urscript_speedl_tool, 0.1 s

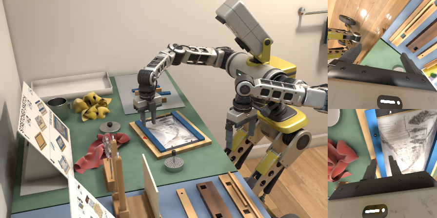R -93 859 1516, 0 100 0, 87 0 49, 35. L 247 784 1247, -1 100 0, -76 0 -65, 110. Base. Camera 933, -2 47 89, 100 3 0

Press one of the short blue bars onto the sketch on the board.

speedl(in_tool([0.195, 0.115, -0.004, -0.06, -0.02, -0.73]), a=5) # right
rq_move(173) # right
speedl(in_tool([0.000, 0.000, 0.000, 0.00, 0.00, 0.00]), a=5) # left
rq_move(0) # left
set_base([0.000, 0.000, 0.00])
